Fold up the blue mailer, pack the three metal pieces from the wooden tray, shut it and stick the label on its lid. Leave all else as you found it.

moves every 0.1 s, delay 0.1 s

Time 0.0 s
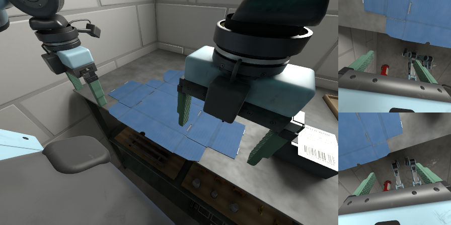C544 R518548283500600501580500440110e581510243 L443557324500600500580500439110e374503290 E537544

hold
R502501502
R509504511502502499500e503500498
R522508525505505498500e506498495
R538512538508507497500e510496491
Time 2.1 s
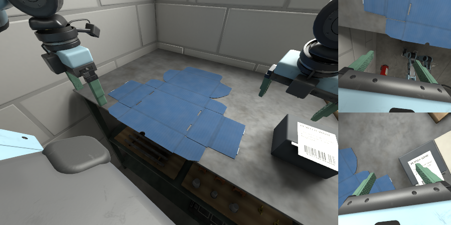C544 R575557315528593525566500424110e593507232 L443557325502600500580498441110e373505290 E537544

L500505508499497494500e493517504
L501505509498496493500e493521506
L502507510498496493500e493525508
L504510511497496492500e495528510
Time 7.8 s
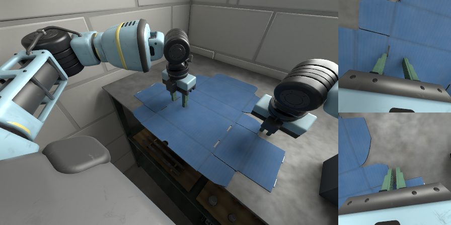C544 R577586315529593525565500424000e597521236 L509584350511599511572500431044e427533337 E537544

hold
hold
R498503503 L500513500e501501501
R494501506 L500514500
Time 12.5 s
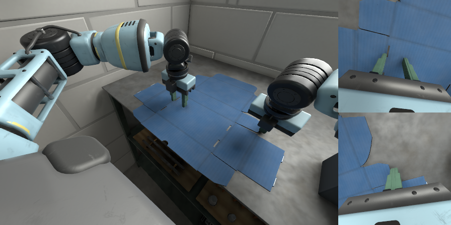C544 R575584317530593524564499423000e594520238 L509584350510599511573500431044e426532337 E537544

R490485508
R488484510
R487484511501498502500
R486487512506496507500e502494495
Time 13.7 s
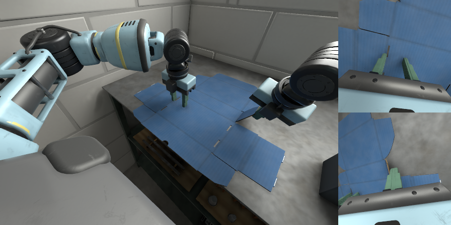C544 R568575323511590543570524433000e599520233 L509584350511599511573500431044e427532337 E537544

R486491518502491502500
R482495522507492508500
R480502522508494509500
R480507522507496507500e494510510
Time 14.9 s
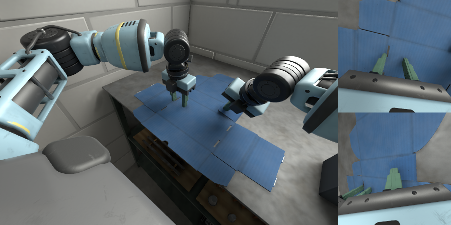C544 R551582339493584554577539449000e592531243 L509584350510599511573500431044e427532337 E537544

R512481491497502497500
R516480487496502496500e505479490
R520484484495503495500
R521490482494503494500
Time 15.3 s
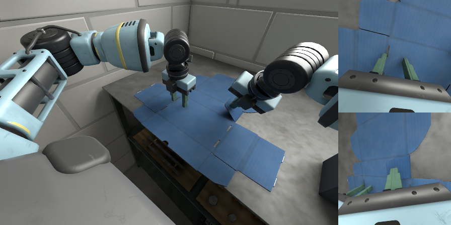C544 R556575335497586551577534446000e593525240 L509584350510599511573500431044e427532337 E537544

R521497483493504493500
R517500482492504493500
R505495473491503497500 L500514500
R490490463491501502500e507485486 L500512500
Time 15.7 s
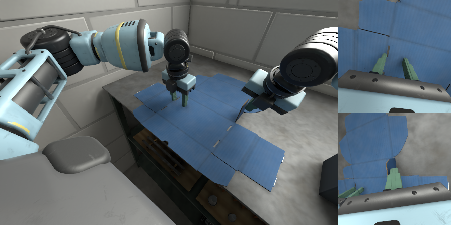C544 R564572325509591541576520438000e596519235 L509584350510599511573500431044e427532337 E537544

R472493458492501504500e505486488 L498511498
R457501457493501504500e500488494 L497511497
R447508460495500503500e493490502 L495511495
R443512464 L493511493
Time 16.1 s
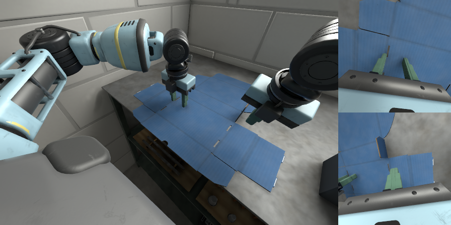C544 R550570307505595531575517436000e596513232 L508584350511599511573500431044e425532337 E537544

R440514465498500501500 L492511492
R440513465497500502500e478493517 L493511493
R441513466e474493519 L493512494
R445515468498500502500e471497521 L494512495
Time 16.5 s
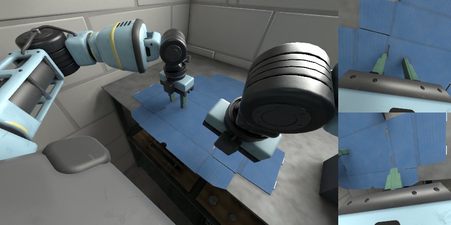C544 R528574293503596529574517435000e590511237 L507584348511599511573500431044e424532336 E537544

R455522475e474502520 L495513496
R469528486 L496515497
R484530495 L497516498
R496525501 L498517499
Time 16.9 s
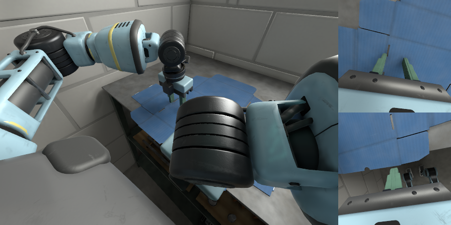C544 R508585282502596527574517435000e577513247 L506584347512599512573500431044e423532337 E537544

R500514503
R501505503
hold
R501500501499500500500
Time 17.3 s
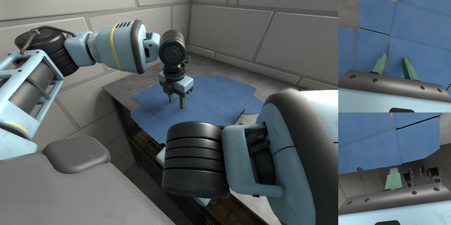C544 R507590283502596527574517435000e577515248 L507584348511599511573500431044e424532337 E537544

R500500501
hold
hold
hold
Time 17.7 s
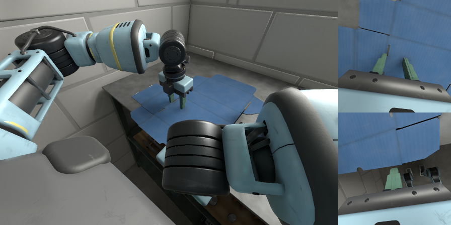C544 R507590283502596527574517435000e577515248 L506584348511599511573500431044e424532337 E537544

hold
hold
R500500501
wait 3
R504501506
R508500509
R507496508
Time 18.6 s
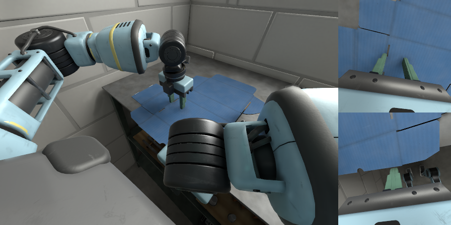C544 R509590285502596527574517435000e578515248 L507584348511599511573500431044e424532337 E537544

R503492504
R502487504
R504485505e502489494
R506483508
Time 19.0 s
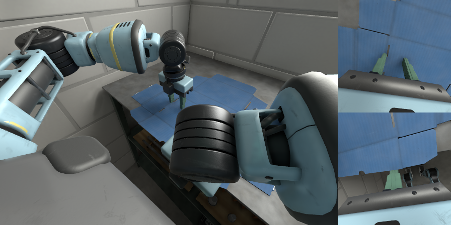C544 R510585285501597526574517435000e579513246 L507584348511599511573500431044e424532337 E537544

R507481510
R509481513501500500500
R512482515
R516485519
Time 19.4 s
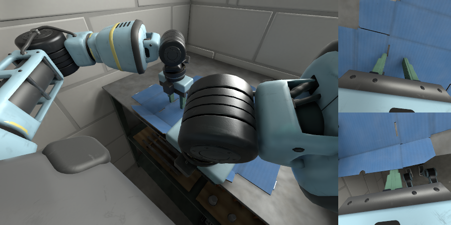C544 R513577289501596526574517435000e581510244 L507584348511599512573500432044e424532337 E537544

R519490521
R521495522
R521498522500500500500
R520502522499500501500e507506498
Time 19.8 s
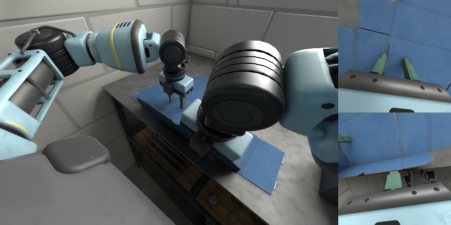C544 R521573296501596526574517435000e585512242 L507584348511599512573500432044e424532337 E537544

R519507521497500503500e507509499
R518512520496501504500
R515514517495501504500
R504504506499500501500
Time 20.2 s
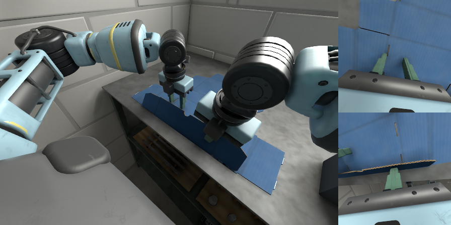C544 R527577303496598520573517434000e587517242 L507584348511599512573500432044e424532337 E537544

R493493494504500496500
R486490487507500493500
R484494484508500493500
R484500484510500491500
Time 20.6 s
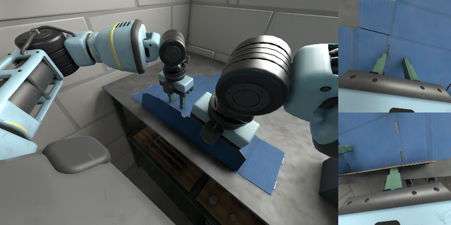C544 R523574299502596527574517435000e586513242 L507584348511599512573500432044e424532337 E537544

R486505482510500489500
R493511473501501492500e487486501
R503515465491503497500
R513515466486503499500
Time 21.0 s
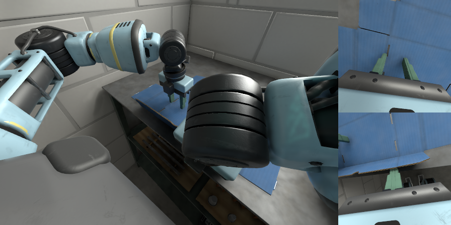C544 R520577286514594531575511435000e581506242 L507584348511599512573500432044e424532337 E537544

R520513473485503499500
R522508484490502499500
R519503491495501500500
R511501497
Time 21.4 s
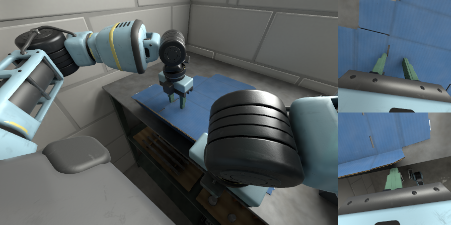C544 R528581277515597517573500432000e587508238 L507584348511599511573500432044e424532337 E537544

hold
R501501502
hold
hold
R504501503501499499500
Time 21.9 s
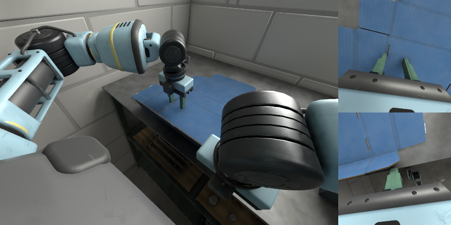C544 R529581277515597517573500431000e588509238 L507584348511599511573500432044e424532337 E537544

R509500506502499498500
R516494511e508496491
R521487517499500501500e511497488
R520484525498499505500e513503490
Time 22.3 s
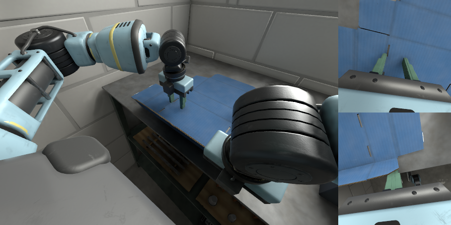C544 R534579280517597519574500432000e590508236 L507584348511599511573500432044e424532337 E537544

R514484532499499509500e511509495
R501486539500498512500e504513504
R488488543500498514500e495515513
R479492538499499516500e491516517
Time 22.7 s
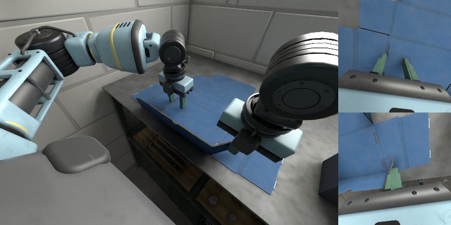C544 R537573294502599517574510434000e594511234 L506584348511599511573500432044e424532337 E537544

R475498528497500516500e491516516
R470504518499500511500e489513515
R467509510502500506500e486509515
R468512501e488505511
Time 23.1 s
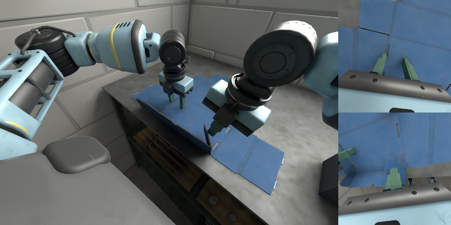C544 R524573304483597515571523434000e588518243 L506584348511599511573500432044e424532337 E537544

R475512496e489502509
R496503500e500500500
R518492505e509499493
R532488502499500499500e515496487
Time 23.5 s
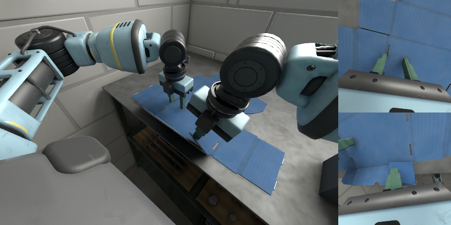C544 R522573304482597516571524434000e587519243 L507584348511599511573500432044e424532337 E537544

R534491495498500497500e516495485
R531495488500500491500e512489485
R526497484501502488540e508483485
R521488486499511494540
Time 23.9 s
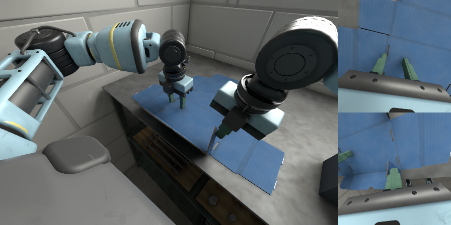C544 R535570299493598516573516433000e592514237 L507584348511599511573500432044e424532337 E537544

R519478491496520502540
R515475500494527506540
R510479509494531507540
R509487517495533506540e492492503
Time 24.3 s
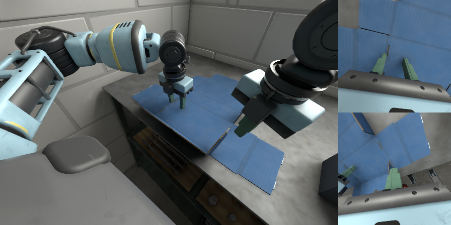C544 R541561298492599512542514410007e594510233 L507584348511599511573500432044e424532337 E537544

R511495523495533505540e490496507
R511499527496533505540e488499511
R512501529496533504540e487500512
R512502530496533504540e486502513
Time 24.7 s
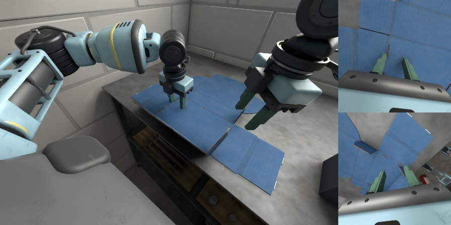C544 R546559308491599510492509401065e589508237 L507584348511599511573500432044e424532337 E537544

R514504530496532504540e486504513
R518509530496531504531
R521511530497529503500
R520513526498524502500
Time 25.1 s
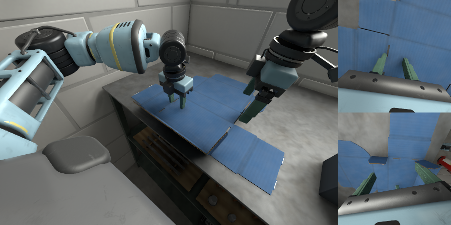C544 R552561319489599509452503412110e584510242 L507584348511599511573500432044e424532337 E537544

R516511520499517501500
R509508512499509501500
hold
hold
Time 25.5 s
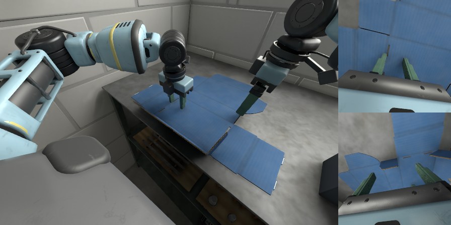C544 R558565326489599509434499425110e580515246 L507584347511599511573500432044e424532337 E537544

hold
R502515503500501500500
R503529503500503500500
R502533501e506509500
